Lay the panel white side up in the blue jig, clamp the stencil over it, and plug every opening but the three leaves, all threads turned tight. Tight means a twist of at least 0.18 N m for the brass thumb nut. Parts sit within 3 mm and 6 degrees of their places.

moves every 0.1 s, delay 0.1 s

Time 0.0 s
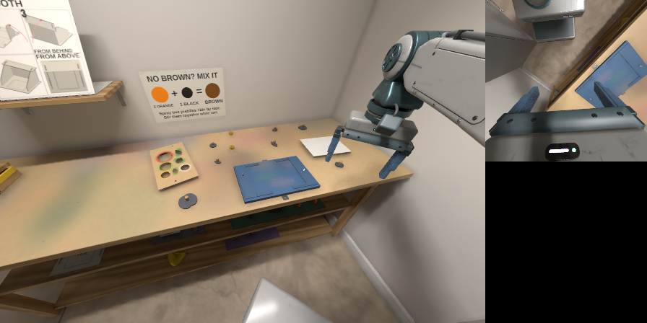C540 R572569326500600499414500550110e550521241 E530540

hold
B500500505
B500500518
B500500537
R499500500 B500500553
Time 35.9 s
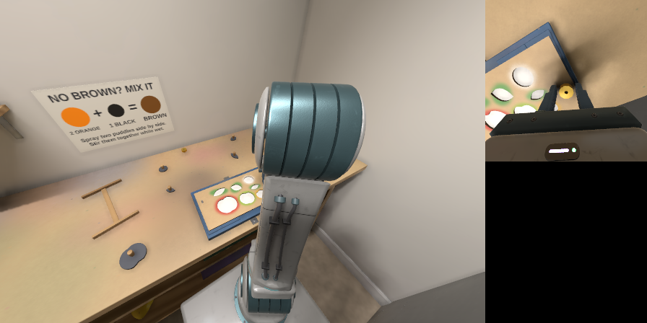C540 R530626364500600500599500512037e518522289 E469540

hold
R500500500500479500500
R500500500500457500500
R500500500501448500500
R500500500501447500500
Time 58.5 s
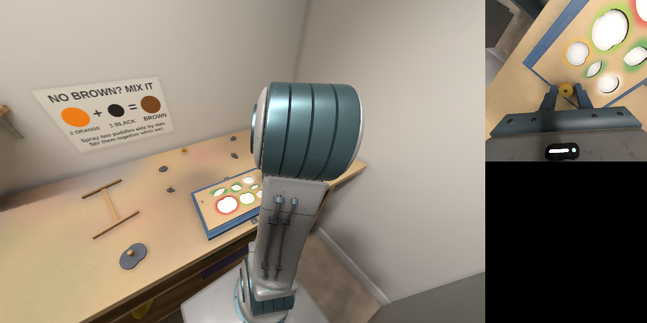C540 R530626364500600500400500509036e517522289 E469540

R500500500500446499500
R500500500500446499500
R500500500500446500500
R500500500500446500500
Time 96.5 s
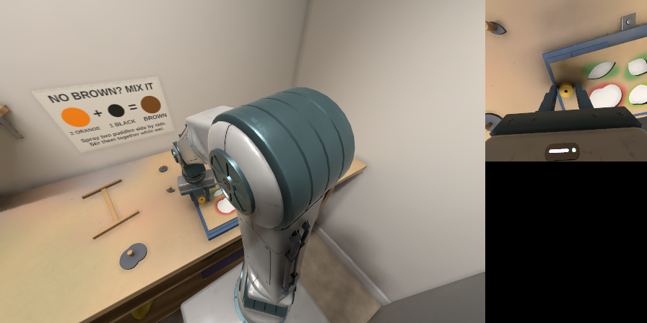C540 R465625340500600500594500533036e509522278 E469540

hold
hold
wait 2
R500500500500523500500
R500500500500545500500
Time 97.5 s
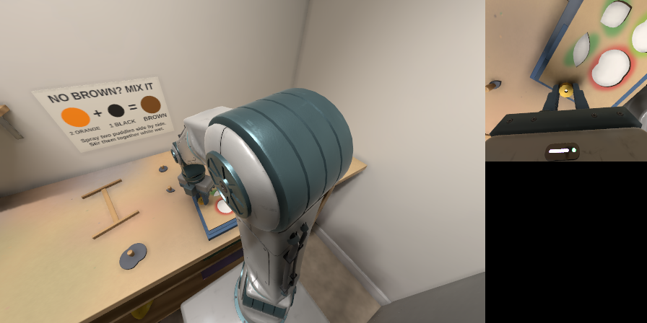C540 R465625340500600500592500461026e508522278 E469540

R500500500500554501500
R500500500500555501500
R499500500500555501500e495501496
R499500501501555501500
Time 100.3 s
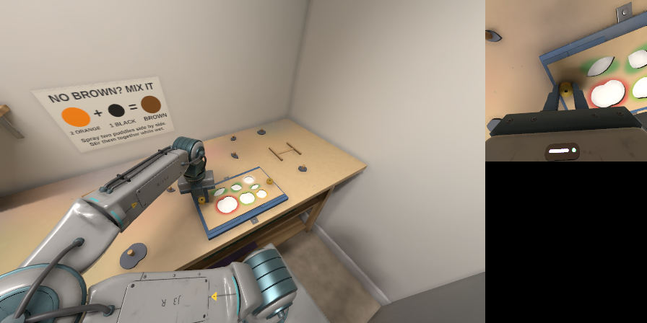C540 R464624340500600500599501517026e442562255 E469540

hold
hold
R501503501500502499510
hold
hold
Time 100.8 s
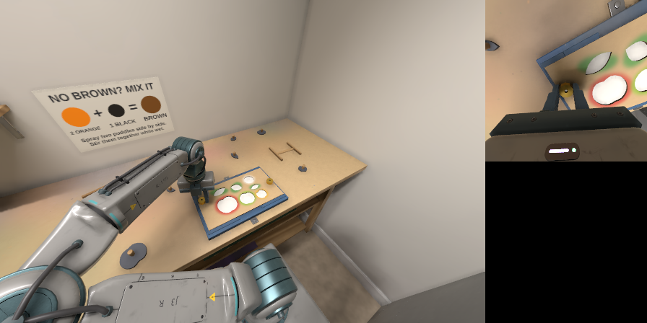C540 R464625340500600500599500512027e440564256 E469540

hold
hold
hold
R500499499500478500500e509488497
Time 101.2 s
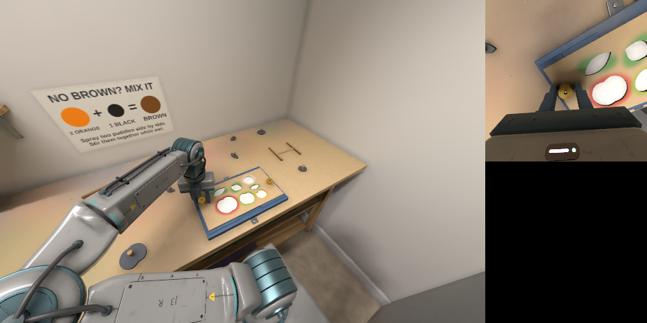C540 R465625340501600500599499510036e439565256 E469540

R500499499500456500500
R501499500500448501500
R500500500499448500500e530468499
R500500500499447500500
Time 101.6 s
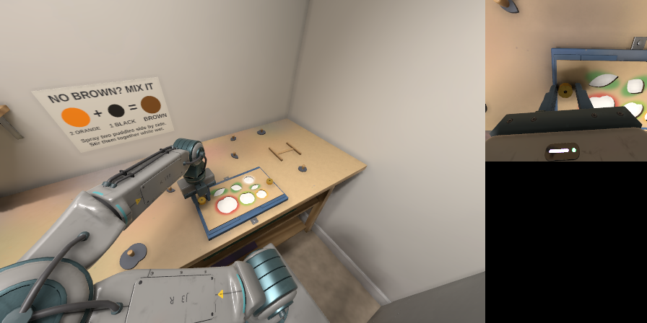C540 R465625340500600500576500565036e447555254 E469540

R500499500500447500500
R500499500500448500500e534471504
R499499500500451500500
R500500500500469500500
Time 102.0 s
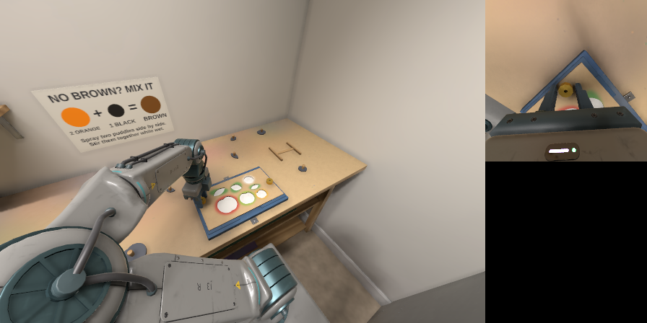C540 R464625340500600500508500600036e461542255 E469540

R501500500500489500500
hold
R500500500500501500464
hold
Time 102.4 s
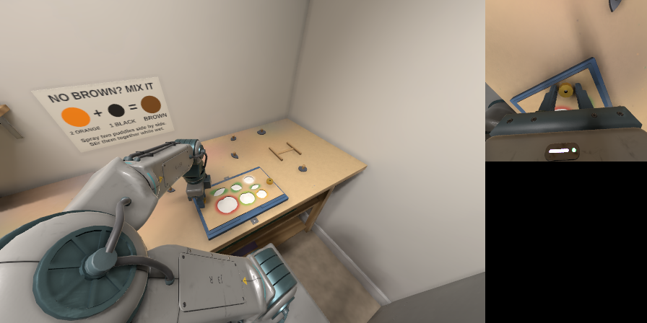C540 R465625340500600501489499599036e467538257 E469540

R500500501500500500500
hold
hold
hold
R500500501500519500500
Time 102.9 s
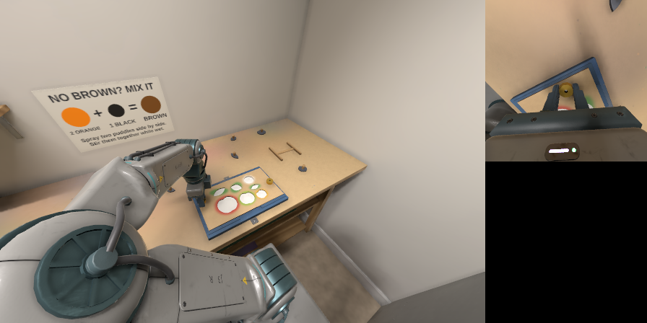C540 R465625340500600500489500599026e467538257 E469540

R500500501500538500500
R500500501501546500500e465528493
R500500501501543500500
R500501501501527500500
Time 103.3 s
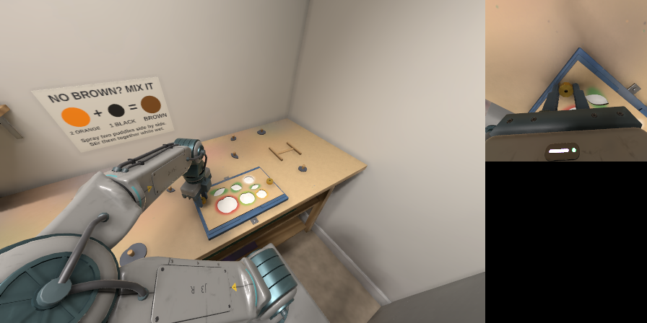C540 R465625340500600500538500592027e458544255 E469540

R500501501501511500500
hold
R501501501500501500500
hold
R501501501500504500500
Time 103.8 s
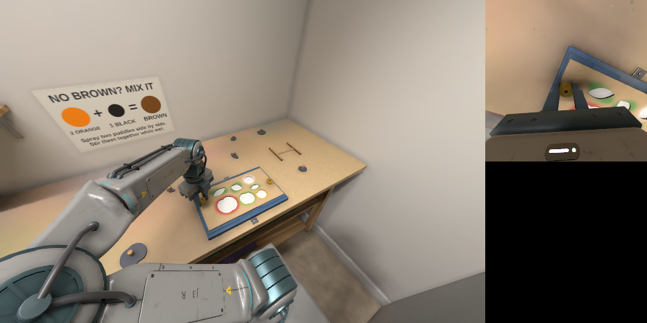C540 R465625340500600500553500585025e454549254 E469540

R501501501500520500500
R501501501501535500500
R500501502501528500500
R501501502501513500500
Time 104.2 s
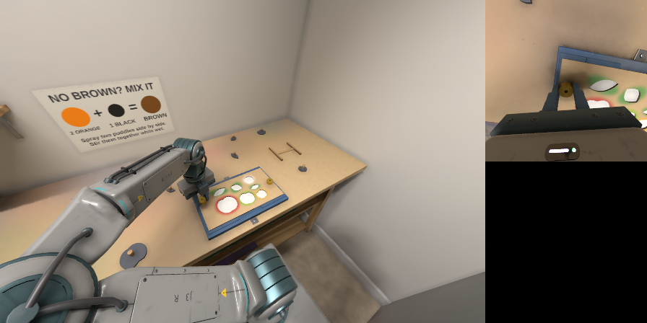C540 R465625340500600500575500566027e450552254 E469540

R501501501
hold
R501501501500501499510
R501501501500501499509
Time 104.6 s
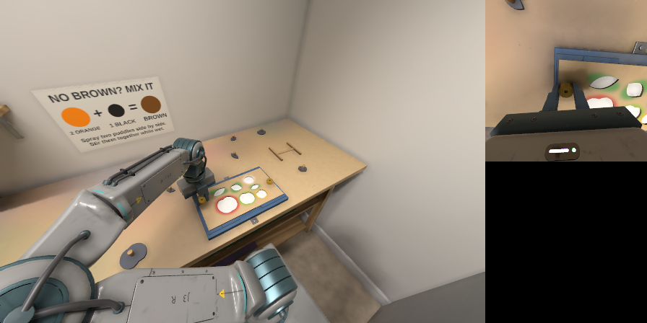C540 R464625340500600500578500562028e448554254 E469540

hold
hold
R500498500
R500490500
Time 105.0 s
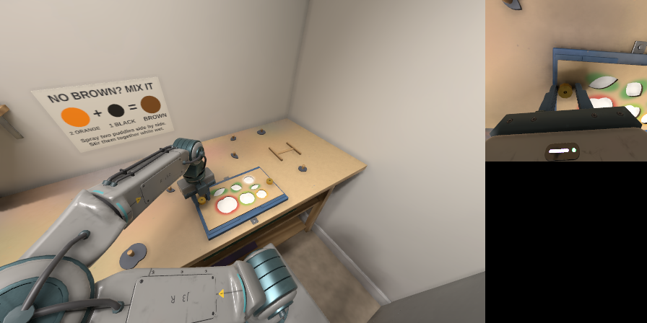C540 R465625340500600500579499562036e448555254 E469540

R497482502e501499499
R485482513500499500500e497500510
R471488526500498500497e493501522
R462497535e489504531
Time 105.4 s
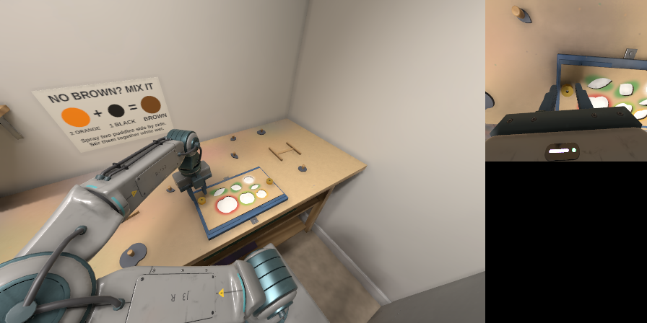C540 R460619344501600500578499562036e447554256 E469540

R459504538500498501500e486508535
R457507538500497501500
R457508538500497501500
R458508538500497501500
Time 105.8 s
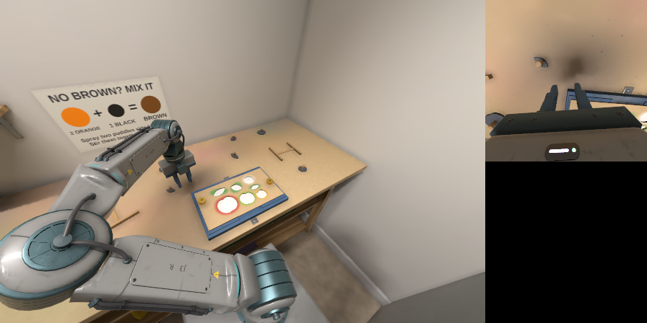C540 R442620360501600500576499565033e442558270 E469540

R458508539500497501497
R457507539
R457507539500498501500
R458507538500497501500
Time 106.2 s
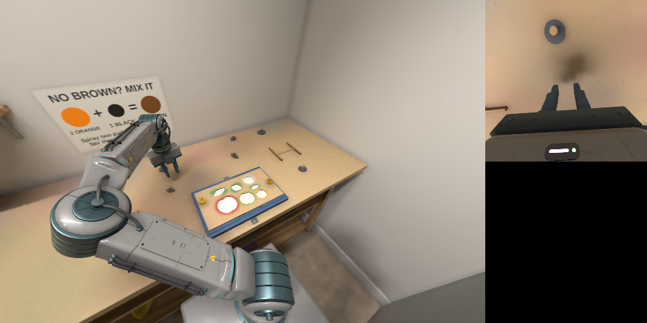C540 R424622376501600500574499568030e437565287 E469540

R460507537500497501500
R468506529
R479504519501499501500
R490501509
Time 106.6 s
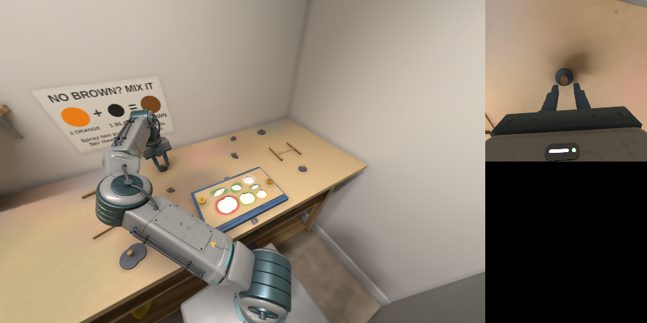C540 R409625389501600500571500570030e436574305 E469540

R497501503
hold
hold
R500496495500495500500
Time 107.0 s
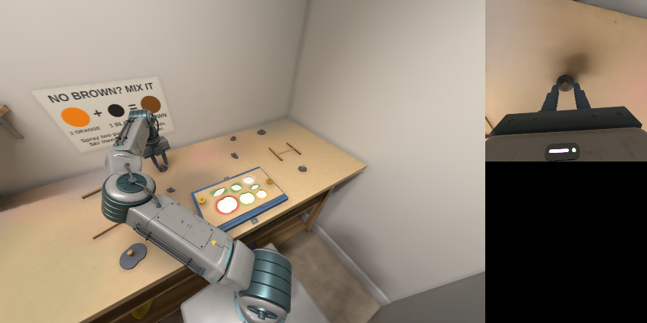C540 R407625391500600500571500571030e436576308 E469540

R501492489500489500500
R503493475500476500500
R505497462500464500500
R506498451499455500500
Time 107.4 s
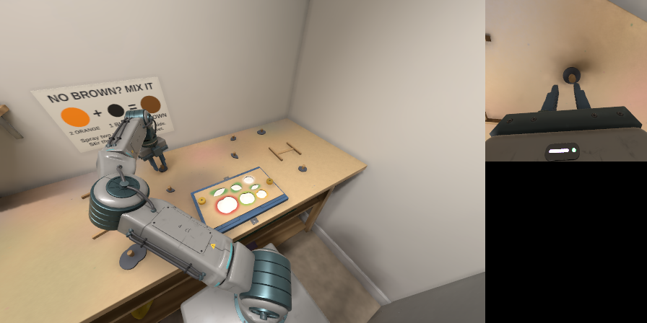C540 R408623383500600500550500586030e435573302 E469540

R507499447499450500500
R507499445500447500500
R507498444500447500500e523466453
R507498445499447499500e530466459
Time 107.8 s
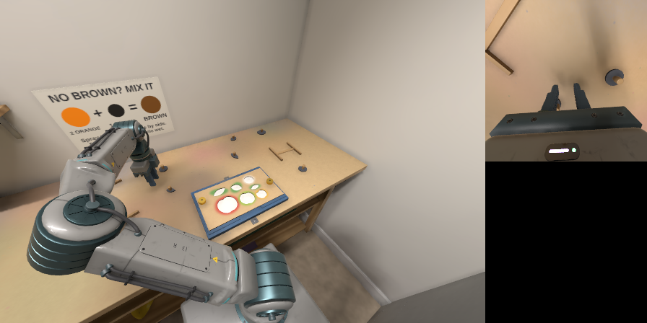C540 R411623361500600501478499598030e439560281 E469540

R507499445499447499500
R507499445499447500500
R507498445499448500500
R507498446499448500500
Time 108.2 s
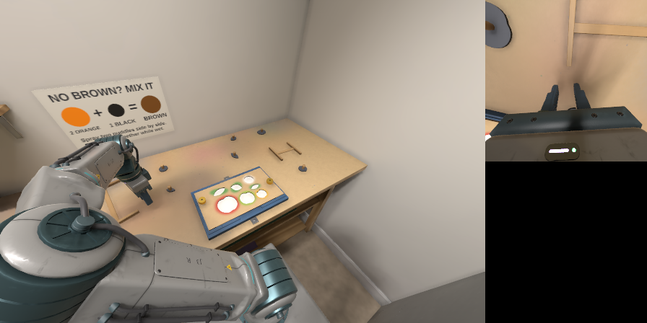C540 R414623337500600500415500553030e454546264 E469540

R507499445500448500500e548471486
R507499445500448500500e550472493
R507498446499448500500e547476500
R507499451499452500500e542481505
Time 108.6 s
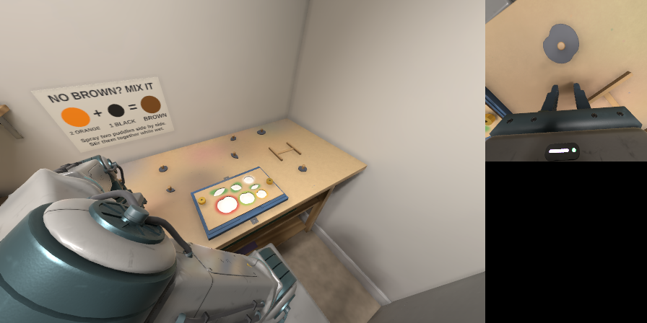C540 R417623316500600500401500488030e474533257 E469540

R506500457500458500500e534486508
R504504470500472500500
R502507483500484500500
R501506493
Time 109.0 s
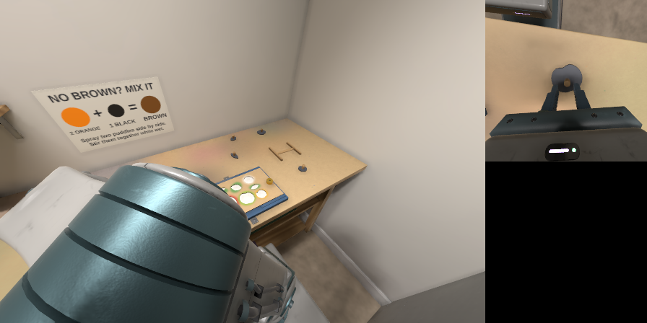C540 R419624297499600500427500432030e489527259 E469540

hold
R500500500499500499500
hold
R500500501500500500500
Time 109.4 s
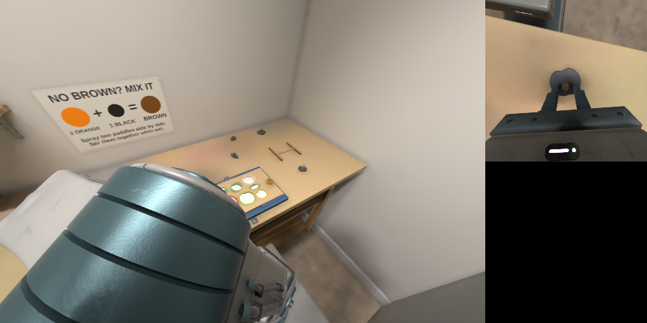C540 R420625296500600500430500429030e489527259 E469540

hold
hold
R500510501
R500519502500501500500
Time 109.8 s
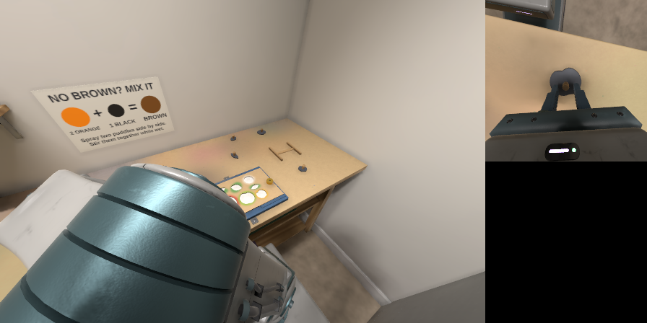C540 R420625296500600500430500429030e489527259 E469540

R499518502
R500511501
hold
R500506500500500499470
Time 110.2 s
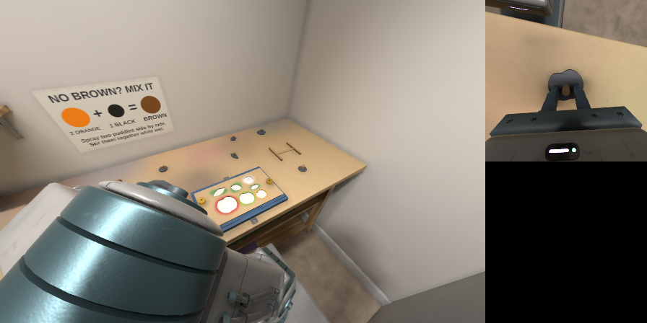C540 R419630297499600500429499430030e485529258 E469540

hold
hold
R501506500
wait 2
R503495501500498499500
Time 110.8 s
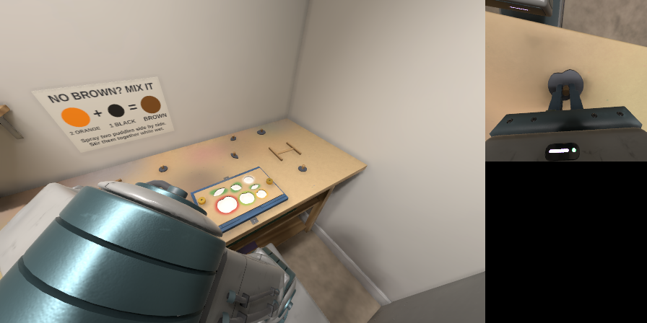C540 R419630297499600500429499430012e485529258 E469540

R506484503500494499500
R519479511500478500500e532485528
R533483519500461501500e547481548
R542487525500452500500e557484563
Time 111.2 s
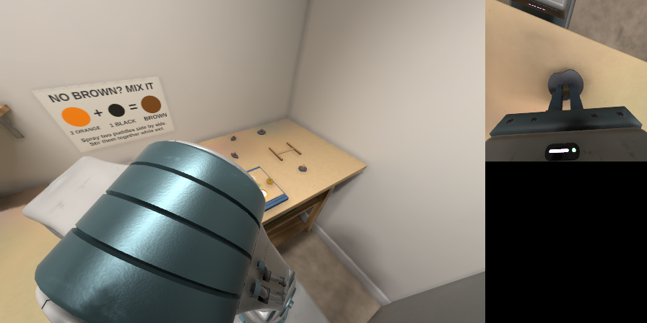C540 R425624300500600500447500415012e492526263 E469540

R544489525500448500500e562493572
R546490527500446500500e566504574
R548490528500445499500e568515571
R547489528500444499500e567526566
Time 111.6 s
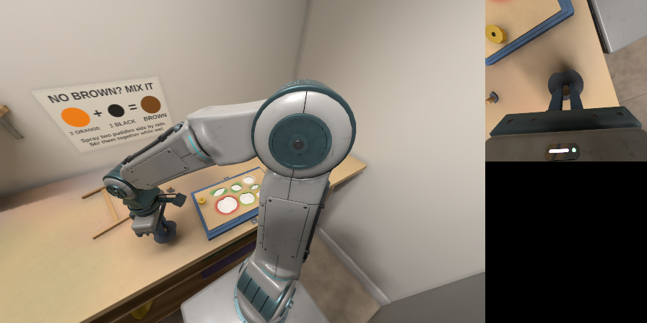C540 R442621310499600499512499401012e518523293 E469540

R547489527500444499500e566535559
R548490528500445499500e563539547
R548490528501445499500e560544540
R549490527501444499500e557552538
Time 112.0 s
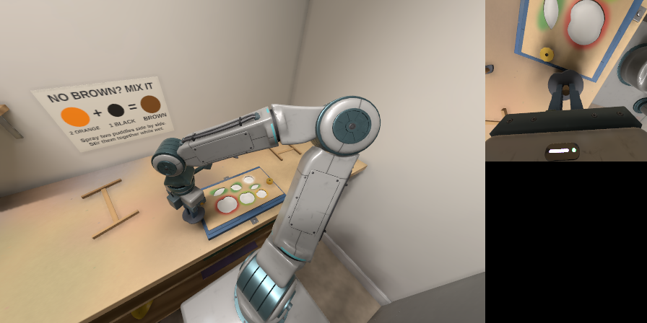C540 R464616323500600499587500451012e547537319 E469540

R548490527500444499500e551559535
R545496526500448499500e543560530
R540503523500454499500
R527514514500470498500
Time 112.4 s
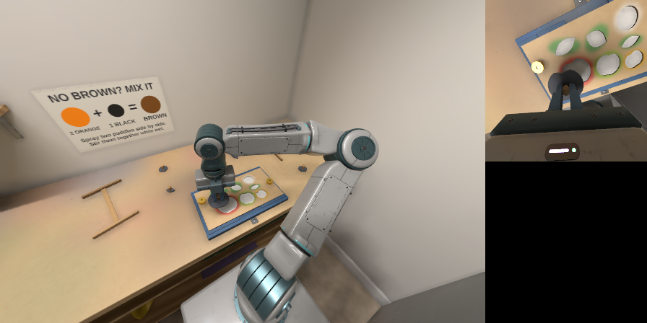C540 R481614333499600499598501520012e570561334 E469540

R511522505500487498500
R502516500
hold
hold
